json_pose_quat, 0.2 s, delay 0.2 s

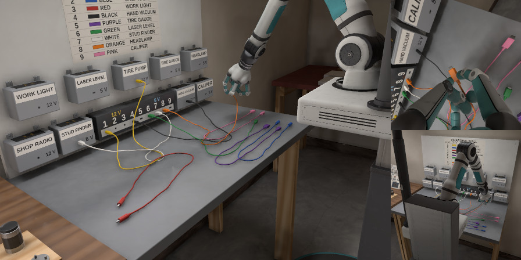R 627 -137 132, 54 -7 -84, -75 42 -52, 39, tips 0 28 99, 12 -2 145, 16 22 109, -16 22 108, -12 -1 146. Base. Camera -201 1104 526, 60 -71 -36, -77 -63 -5
{"arm": {"position": [0.627, -0.137, 0.132], "rotation": [0.220, -0.508, 0.813, -0.180], "gripper": 0.039, "thumb": [0.000, 0.028, 0.099], "index": [0.012, -0.002, 0.145], "middle": [0.016, 0.022, 0.109], "ring": [-0.016, 0.022, 0.108], "little": [-0.012, -0.001, 0.146]}, "base": [0.000, 0.000, 0.000]}

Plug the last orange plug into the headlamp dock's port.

{"arm": {"position": [0.628, -0.135, 0.132], "rotation": [0.219, -0.508, 0.813, -0.181], "thumb": [0.000, 0.028, 0.100], "index": [0.000, -0.001, 0.139], "little": [0.000, 0.000, 0.139]}, "base": [0.027, 0.089, 0.000]}
